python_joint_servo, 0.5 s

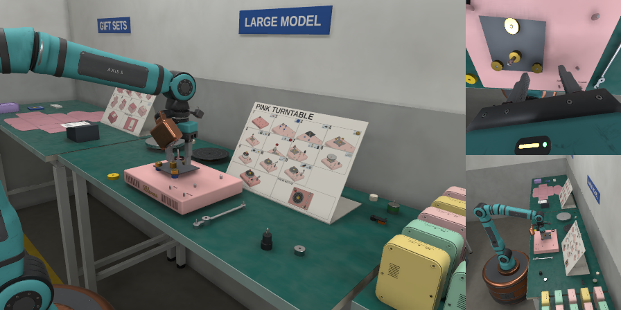R joints -36 -12 116 0 76 155, 436 267 116, 0 -1 -100, 88 -48 0, 58. Base. Camera 579 -756 460, 2 95 -30, 100 -1 3
arm.servo_j([-0.621, -0.213, 2.031, -0.007, 1.331, 2.697])
arm.gripper.move(0.058)
base.move(0.000, 0.000, 0.000)

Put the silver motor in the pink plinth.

arm.servo_j([-0.444, -0.071, 1.794, -0.128, 1.446, 1.819])
